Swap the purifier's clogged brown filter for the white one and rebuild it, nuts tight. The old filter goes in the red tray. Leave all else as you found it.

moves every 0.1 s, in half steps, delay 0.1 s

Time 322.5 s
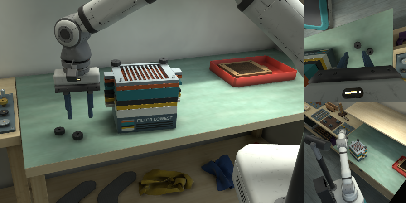C526 R456615446500600500403500476042e535514420

R492534483500472500500
R495534488500482500500
R497526495500492500500
hold
hold
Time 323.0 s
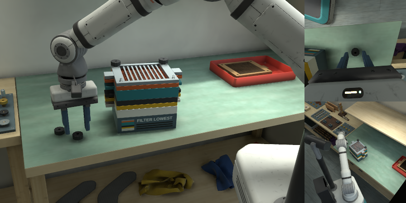C526 R455622443501600500408501462042e532518420

hold
R500500500
R500502500
R500512500
R499522502
R499526502
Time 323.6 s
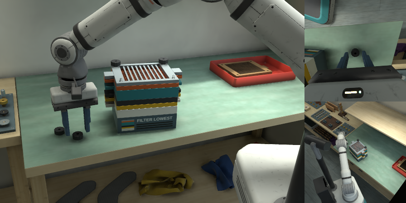C526 R455624443501600500408501462042e531519420

R500522500499500502500
hold
R500504500
hold
R500500500500500500476
hold
